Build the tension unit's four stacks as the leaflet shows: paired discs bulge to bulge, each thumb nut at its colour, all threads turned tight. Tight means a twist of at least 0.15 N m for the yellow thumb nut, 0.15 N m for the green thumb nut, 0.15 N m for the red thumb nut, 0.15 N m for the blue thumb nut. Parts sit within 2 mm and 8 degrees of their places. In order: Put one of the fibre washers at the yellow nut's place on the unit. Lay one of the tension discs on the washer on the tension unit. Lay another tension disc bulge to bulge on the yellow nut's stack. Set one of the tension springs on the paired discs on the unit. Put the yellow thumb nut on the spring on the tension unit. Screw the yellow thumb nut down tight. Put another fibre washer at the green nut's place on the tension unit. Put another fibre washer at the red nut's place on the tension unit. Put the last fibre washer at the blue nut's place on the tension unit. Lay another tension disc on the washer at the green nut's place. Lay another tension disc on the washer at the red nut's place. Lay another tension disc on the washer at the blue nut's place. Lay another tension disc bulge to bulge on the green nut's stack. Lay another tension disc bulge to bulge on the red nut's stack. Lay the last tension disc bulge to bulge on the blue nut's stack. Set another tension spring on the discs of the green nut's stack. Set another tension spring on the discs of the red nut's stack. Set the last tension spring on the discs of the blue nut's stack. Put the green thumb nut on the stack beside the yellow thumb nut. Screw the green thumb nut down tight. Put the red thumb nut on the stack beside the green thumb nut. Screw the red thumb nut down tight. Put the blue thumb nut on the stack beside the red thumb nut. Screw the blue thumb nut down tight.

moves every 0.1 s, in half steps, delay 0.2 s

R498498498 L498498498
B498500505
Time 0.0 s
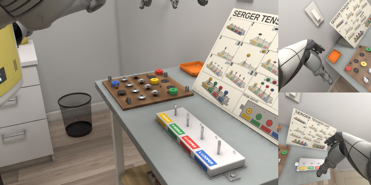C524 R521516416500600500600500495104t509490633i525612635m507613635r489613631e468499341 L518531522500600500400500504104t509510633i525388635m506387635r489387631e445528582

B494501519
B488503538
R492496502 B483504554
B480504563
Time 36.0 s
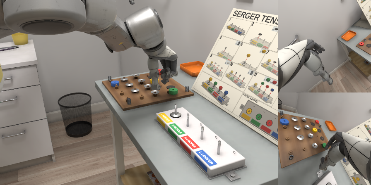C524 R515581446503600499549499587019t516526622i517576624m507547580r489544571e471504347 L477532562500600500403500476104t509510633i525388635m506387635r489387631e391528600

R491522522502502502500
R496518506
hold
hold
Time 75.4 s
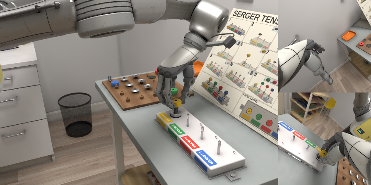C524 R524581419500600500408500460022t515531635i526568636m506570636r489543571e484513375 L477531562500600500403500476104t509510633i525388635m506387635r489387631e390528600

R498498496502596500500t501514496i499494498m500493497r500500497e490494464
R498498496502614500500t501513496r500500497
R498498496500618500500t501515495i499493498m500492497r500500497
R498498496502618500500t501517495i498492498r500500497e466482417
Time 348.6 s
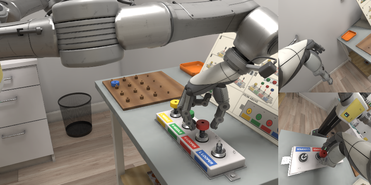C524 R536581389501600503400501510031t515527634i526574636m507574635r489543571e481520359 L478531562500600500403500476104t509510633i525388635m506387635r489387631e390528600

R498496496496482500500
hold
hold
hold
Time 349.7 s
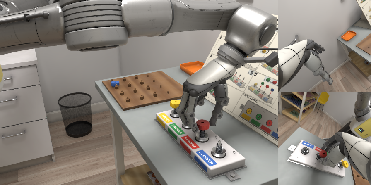C524 R536581389500600500403500478031t515527634i526574636m507574635r489543571e482516365 L477531562500600500403500476104t509510633i525388635m506387635r489387631e390528600

Rt500502500i500497500m500498500
R498496500500502498500t501504500i500495500m500495500
R498496500500504498500i500494500
R496498500500506500500t501504500i500494500m500495500
R496498500500514500500i500499500m500500499
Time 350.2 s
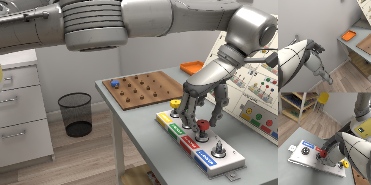C524 R536581389500600500402500478027t515529634i526572636m507572635r489543571e482516365 L477532562500600500403500476104t509510633i525388635m506387635r489387631e390528600

R498500500500530500500t500499500i499498499m500499499
R498500498502564500500t500506499i499496499m500496499r500501499e500504494
R498500498502596500500t501512497i499492498m500492498r500500497
R498498498502612500500t501512497i499492498r500500497e480494451
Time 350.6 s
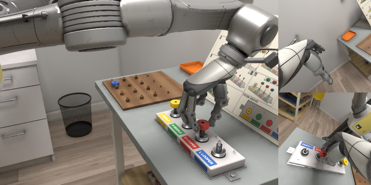C524 R535581389501600500401501485023t515531634i526569636m507571635r489543571e482516364 L477531562500600500403500476104t509510633i525388635m506387635r489387631e390528600

R498498496502618500500t501513496i498492497r500500497
R496498496502618500500t501514496i498491497m499492497r500500497e452476414
R496498498502618500500t501514496r500500497
R496498498502618500500t501514496r500501497e432468409
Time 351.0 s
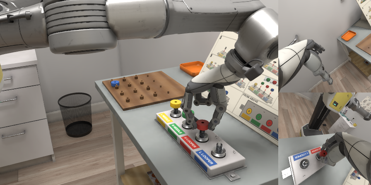C524 R535581389501600499419501558020t516532634i526568635m507570635r489543568e477514354 L477531562500600500403500476104t509510633i525388635m506387635r489387631e390528600

R498498498502618498500t501515495r500501497e426460417
R498498498502620498500t501515495r500501497
R496498498502616498500t501514496r500501497e428446447
R496498498504598496500t501514496
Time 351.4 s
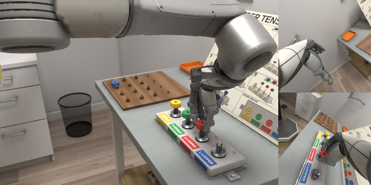C524 R535581389500600499488501599020t516532634i526568635m506569635r489544564e464507336 L477531562500600500403500476104t509510633i525388635m506387635r489387631e390528600

R498498498502578496500t500514496r500501499
R498498498502568498500t500514496r500501499e481438517
R498498498500562498500t500514496i498490497e490428534
R498496498500554498500t500514496e493448528
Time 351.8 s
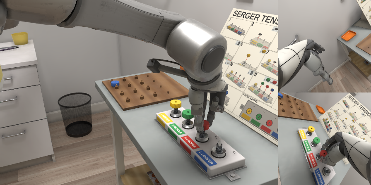C524 R535581389500600500555500583020t516533634i526568635m506569635r489545561e452497329 L477531562500600500403500476104t509510633i525388635m506387635r489387631e390528600

R496498500500548500500t500514496e494492500
R496498500500548500500t500514496
R496498500502548498500t500514496e499544470
R496498500500564498500t500514496e507556472
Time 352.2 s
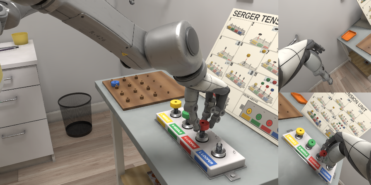C524 R535581389499600500583501556019t516533634i527568635m506569635r489546560e450487332 L477532563500600500403500476104t509510633i525388635m506387635r489387631e391528600

R496498500500590498500t500514496e521556487
R498498500500610500500t500514496
R498498500502616500500t500514496
R498498502500618500500t500514496e570486583
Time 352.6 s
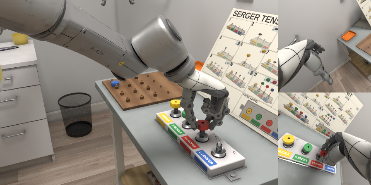C524 R535581389500600500599500513019t516533634i527568635m506569635r489546560e450497327 L477531562500600500403500476104t509510633i525388635m506387635r489387631e390528600

R498498500498620500500t500514496
R498498500498620502500t500514495e571486607
R498498500498618502500t500515495
R498498500498618502500t500516496i498492498
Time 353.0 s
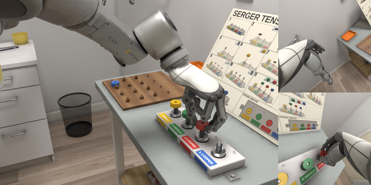C524 R535581389501600502577500436019t516532634i526567635m506568635r489546560e462496340 L477531562500600500403500476104t509510633i525388635m506387635r489387631e391528600

R498498500498618504500t500516496m501495498e553504604
R498498502498600504500t500516496
R498496502498564502500t500516495
R498498500500530502500t500515495i498492497m500493497
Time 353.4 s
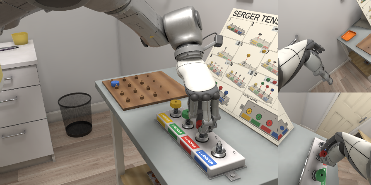C524 R536581389501600501504501400020t515531634i526566635m506568635r489546560e473495359 L477531562500600500403500476104t509510633i525388635m506387635r489387631e391528600

Rt500515495
Rt500515496
Rt500515495
Rt500515496
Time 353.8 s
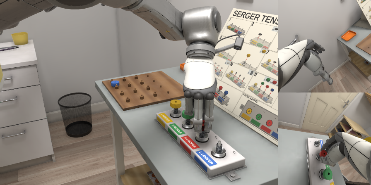C524 R535581389501600500474500403020t516532634i526567635m507569635r489546560e476496365 L477531562500600500403500476104t509510633i525388635m506387635r489387631e390528600

Rt500508498i499496499m500497499
R498498500500496500500t500499500i500499500m500499500
R498498502500482500500i500501500m500501500
R496498502500466502500e492492490
R496498500502440502500t500499500i500501500m500501500
R496498498500412502500i500501500
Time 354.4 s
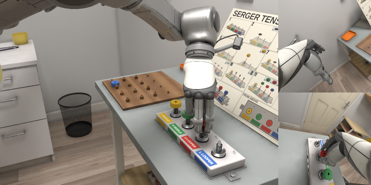C524 R536581389501600500479500402022t515530634i526568636m506570635r489546560e476496364 L477531562500600500403500476104t509510633i525388635m506387635r489387631e390528600

R496498498500390500500t499497500i500503500m500503500e461492424
R494500498500384500500
R494500498502382500500t500498500m500502500
R494502498502382500500i500503500r500498504e440516403
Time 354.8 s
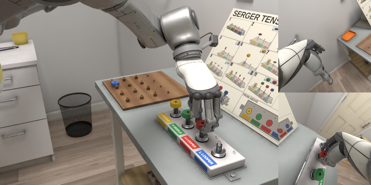C524 R536581389500600500535500406026t515529634i526570636m507572635r489546560e470493354 L477532562500600500403500476104t509510633i525388635m506387635r489387631e390528600

R496500498502382500500t500501500i499502500r500499506
R496498498502382500500t500500501r500499506
R496498496502386498500r500499506
R498500496502394498500r500499505
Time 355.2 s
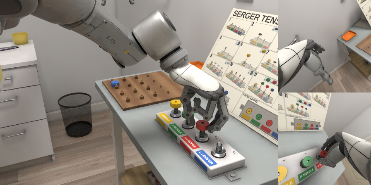C524 R535581390500600500593500462030t515527634i526574636m507574635r489545564e458496335 L477531562500600500403500476104t509510633i525388635m506387635r489387631e390528600

R498498496502402500500r500499504
R500498496502416500500
R502496496502428500500e504494506
R502496496502436500500e512514503
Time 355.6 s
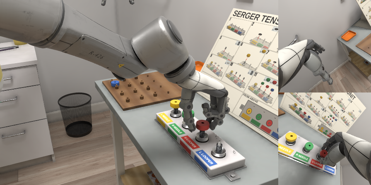C524 R535582389500600499596500529030t515527635i525574636m507574635r489544570e449498325 L477531562500600500403500476104t509510633i525388635m506387635r489387631e390528600

R500498498500432500500e520538499
R498498498500424500500
R498498500500418500500
R498498502500406500500
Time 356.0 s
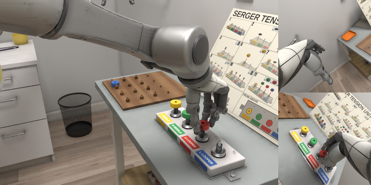C524 R535581388500600499565500576030t515527635i525574636m507574635r489543571e450501325 L477532562500600500403500476104t509510633i525388635m506387635r489387631e391528600

R496498502500392502500
R498498502500384502500
R498500502498380502500e588544594
R498500500498380502500
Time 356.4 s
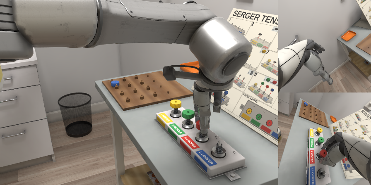C524 R535581388502600500515500599030t515527635i525574636m507574635r489543571e459510329 L477531562500600500403500476104t509510633i525388635m506387635r489387631e390528600

R498498502496382502500e577532613
R498500500496382500500
R498498500494380500500e551520602
R496498500494382500500e538502588
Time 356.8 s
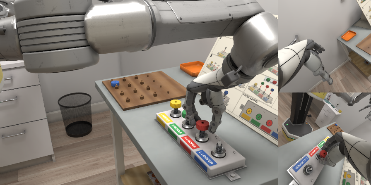C524 R536581389501600502430500571030t515527635i525574636m507574635r489543571e474518347 L478532562500600500403500476104t509510633i525388635m506387635r489387631e391528600

R498496500494384500500e525482575
R498496498494414500500e514474553
R498496498494458500500
R498498496496488500500
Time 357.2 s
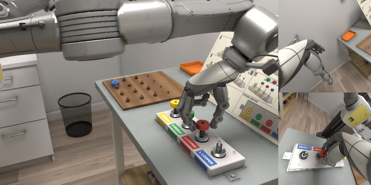C524 R536581389501600503400501496030t515527635i525574636m507574635r489543571e481518362 L478532562500600500403500476104t509510633i525388635m506387635r489387631e390528600

R498500496
hold
hold
Rt500503500i500498500m500499500
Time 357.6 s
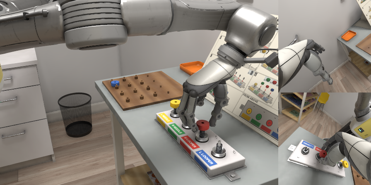C524 R536581389500600501403500477030t515527635i525574636m507574635r489543571e482515365 L477531562500600500403500476104t509510633i525388635m506387635r489387631e390528600

R498498498500502498500t501506500i500495500m500496500
R498498498500504498500t501507500i500494500m500495500
R498498498500506500500t501504500i500494500m500495500
R498498498500514500500i500498499m500499499e505500512
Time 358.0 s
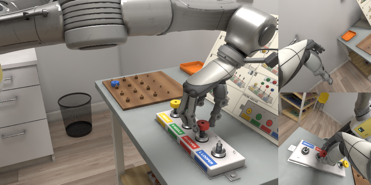C524 R536581389501600500402501478024t515530635i525571636m506571635r489543571e482515365 L477532562500600500403500476104t509510633i525388635m506387635r489387631e390528600

R498498498500530500500t501510497i499496498m500497498r500500499
R498498498500564500500t502516495i499493498m500494497r500500497
R496500498502596500500t502517495i499492498m500492498e491504470
R496498498502612500500t501513496i499493498m500494498r500500497
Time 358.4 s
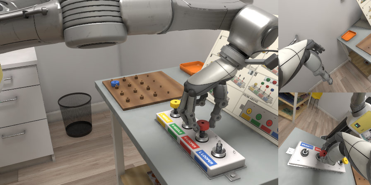C524 R536581389501600500400501494022t515532635i526569635m507570635r489543571e482515365 L477532562500600500403500476104t509510633i525388635m506387635r489387631e390528600

R496496496502618500500t501515496m500493498r500500497e469486429
R496498496502618500500t502517495i499492498r500500497
R496498498502618500500t502519495m499492497r500500497
R496498498502618500500t502518495r500501497
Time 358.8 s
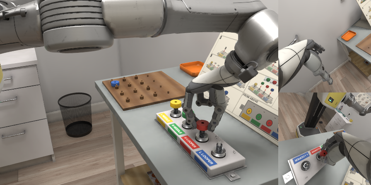C524 R535581389500600499425501567020t516532634i526568635m507570635r489543566e477513354 L477531562500600500403500476104t509510633i525388635m506387635r489387631e390528600

R496498498502618498500t502518495r500501497
R496498498502618498500t502518494r500501497
R498498498502614496500t502517494i498491497r500501498e430452445
R498498500502598496500t502517495m500491497
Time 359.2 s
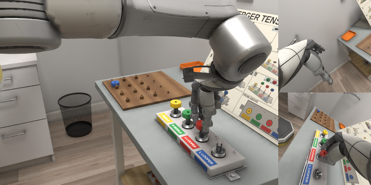C524 R535581389499600499499501600020t516533635i526568636m506570635r489544563e464508335 L477531562500600500403500476104t509510633i525388635m506387635r489387631e390528600

R498498500502578496500t501517495r500502499
R500498500502566498500t501517495e478448507
R500498498500562498500t502518495
R498498500500558498500t502518495e490472508
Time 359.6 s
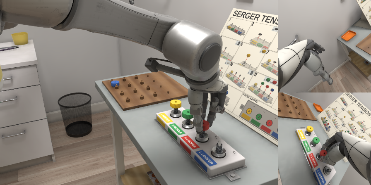C524 R535581389500600500560500580020t516533634i526568635m507570635r489546561e452498328 L477531562500600500403500476104t509510633i525388635m506387635r489387631e390528600

R496498500500554498500t502518495e491514486
R498500500502556498500t502518494e495538474
R498498498502562500500t502518494e503540480
R498498498500582500500t502518494
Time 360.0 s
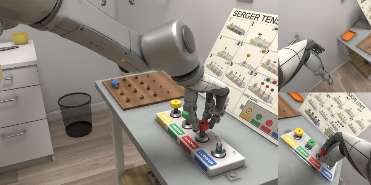C524 R535581389500600500587500550020t516533635i526568635m507570635r489547560e449493328 L478532562500600500403500476104t509510633i525388635m506387635r489387631e391528600

R500498500500604500500t501517494
R500498500500616498500t501517495e557494558
R500498500500620498500t502517494
R500498500500618500500t502518495e572480595
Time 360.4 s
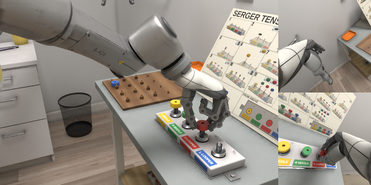C524 R535581389500600501600500491020t516533634i526568635m507570635r489547560e452498327 L477531562500600500403500476104t509510633i525388635m506387635r489387631e390528600

R500498500500618500500t502518495
R500498498498618502500t502519495e567488607
R498498498498620502500t502519494i498493498m500493497
R498498498500620502500t502520494e553504602
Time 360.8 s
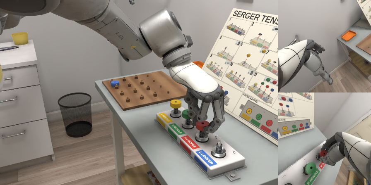C524 R535581389501600502568500427020t515532635i526567635m507569635r489547560e464495343 L477532562500600500403500476104t509510633i525388635m506387635r489387631e391528600

R498498498500610502500t502520494e544506594
R498496500500578502500t502519494
R498498500500544502500t502520494
R496498498500518502500t502519494
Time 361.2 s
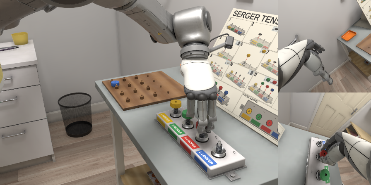C524 R536581389501600500486501401020t515532635i525567635m507569635r489547560e474495361 L477532563500600500403500476104t509510633i525388635m506387635r489387631e390528600

Rt501513496i499495498m500495498
Rt501514496m500494498
Rt501516495i499494498
R498498500500498500500t501512497i499495499m500495498
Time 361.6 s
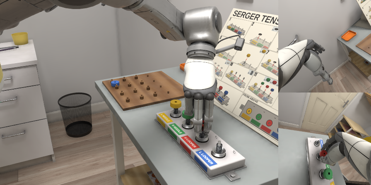C524 R536582389500600500474500404020t515532634i525568635m507569635r489547560e476496365 L477532562500600500403500476104t509510633i525388635m506387635r489387631e390528600

R498498500500496500500t500504500i500499500m500499500
R496496498500488500500t500499500i500501500m500501500
R496498498500472500500
R498498498500452500500t500499500i500501500m500501500
R498498498502422500500m500501500e476486457
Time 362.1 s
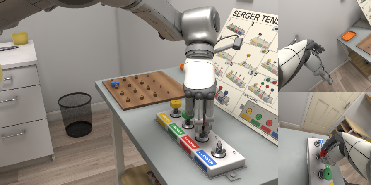C524 R535581389500600500479500402023t515530635i526569635m507570635r489547560e476496365 L477532562500600500403500476104t509510633i525388635m506387635r489387631e390528600

R496498498502398500500t500497500i500503500m500503500
R496498498500384500500i500503500m500503500
R496500500500382498500m500502500r500499502e448506404
R496502498502382498500i500502500r500498505
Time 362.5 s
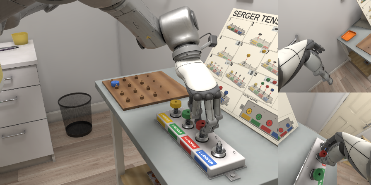C524 R535581389500600500536500407028t515528635i526571635m507573635r489547560e471493356 L477532562500600500403500476104t509510633i525388635m506387635r489387631e390528600

R496500498502382500500r500497507e436518403
R496500498502380500500r500498507
R496498498502382500500r500499505e438532419
R496496496502390498500r500500503
